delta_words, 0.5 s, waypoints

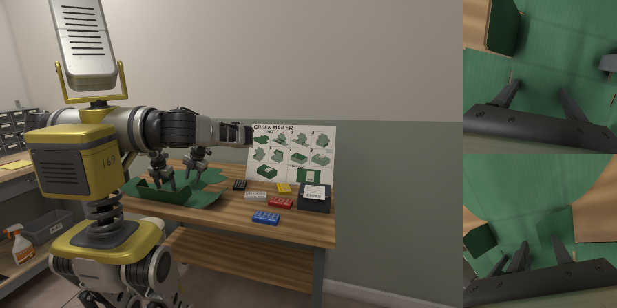R -217 475 1120, -30 94 13, 87 33 -37, 45. L -340 503 1097, 8 98 20, 92 0 -38, 79. Base. Camera 519, -1 30 95, 100 5 0

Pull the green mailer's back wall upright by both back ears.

R right 49 up 9 away 3 tipnear 9 ccw 1 tipright 15 L left 1 down 12 near 2 tipnear 1 open 1 B500500500
